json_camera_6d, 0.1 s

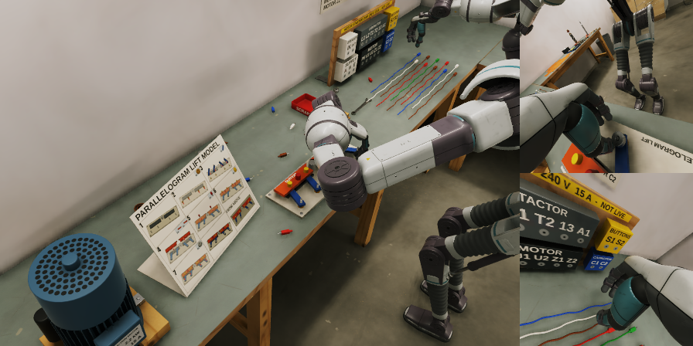R 796 -679 2157, 0 74 67, -20 -65 73, 38, tips 21 28 154, 34 87 154, 9 87 154. L 352 -71 1624, -1 74 67, -99 10 -12, 35, tips 16 -29 153, 34 -84 155, 9 -84 154. Base. Camera 1085, 0 -74 -67
{"right": {"position": [0.796, -0.679, 2.157], "rotation": [-0.979, 0.136, -0.153, -0.205, -0.653, 0.729], "gripper": 0.038, "thumb": [0.021, 0.028, 0.154], "index": [0.034, 0.087, 0.154], "middle": [0.009, 0.087, 0.154]}, "left": {"position": [0.352, -0.071, 1.624], "rotation": [0.160, 0.661, -0.733, -0.987, 0.103, -0.123], "gripper": 0.035, "thumb": [0.016, -0.029, 0.153], "index": [0.034, -0.084, 0.155], "middle": [0.009, -0.084, 0.154]}, "base": [0.000, 0.000, 0.000]}

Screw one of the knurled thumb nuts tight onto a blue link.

{"right": {"position": [0.797, -0.679, 2.156], "rotation": [-0.979, 0.135, -0.154, -0.205, -0.654, 0.728], "gripper": 0.038, "thumb": [0.022, 0.028, 0.154], "index": [0.034, 0.087, 0.154], "middle": [0.009, 0.087, 0.155]}, "left": {"position": [0.364, -0.066, 1.617], "rotation": [0.161, 0.660, -0.733, -0.987, 0.106, -0.122], "gripper": 0.024, "thumb": [0.022, -0.040, 0.152], "index": [0.034, -0.084, 0.155], "middle": [0.009, -0.085, 0.155]}, "base": [0.000, 0.000, 0.000]}
